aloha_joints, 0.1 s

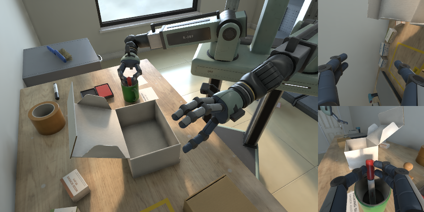R joints 84 76 47 72 -99 -17, 322 -540 121, 91 33 -26, 34 -94 0, 14, tips 0 -17 145, 12 14 146, -12 15 146. L joints -27 95 96 32 -24 -30, 691 -212 283, 75 -61 -25, -22 13 -97, 109, tips 0 64 146, 12 -62 147, -12 -62 147. Torso joints 670. Camera 977 -175 619, -71 -24 -67, -32 95 -1
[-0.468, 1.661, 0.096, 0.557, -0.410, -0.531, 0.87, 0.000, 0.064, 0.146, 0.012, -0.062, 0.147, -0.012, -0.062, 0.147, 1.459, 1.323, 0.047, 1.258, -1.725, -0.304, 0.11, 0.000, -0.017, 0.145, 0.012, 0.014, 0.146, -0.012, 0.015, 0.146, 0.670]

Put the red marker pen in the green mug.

[-0.468, 1.661, 0.096, 0.557, -0.410, -0.532, 0.86, 0.000, 0.064, 0.146, 0.012, -0.063, 0.147, -0.012, -0.063, 0.147, 1.458, 1.319, 0.047, 1.256, -1.723, -0.307, 0.00, 0.000, -0.002, 0.138, 0.012, 0.002, 0.141, -0.012, 0.003, 0.141, 0.670]
